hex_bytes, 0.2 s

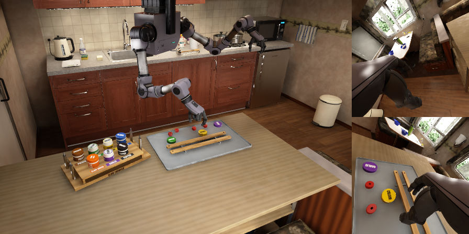R 125 726 1277, 0 100 0, 92 0 -38, 59, tips 15 10 125, 24 84 125, 5 84 125, -11 40 66, -27 37 59. L 589 459 1867, 0 100 0, -81 0 58, 66, tips 15 -6 125, 24 -88 125, 5 -87 126, -11 -40 66, -27 -38 59. Base. Camera 1673, 0 48 88, 100 -1 0

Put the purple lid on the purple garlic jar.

9078CF8238067F86426268008008008008008008008008008008008008008008008008008008008008004ED800800800800800800800800800800800800800800800800800800
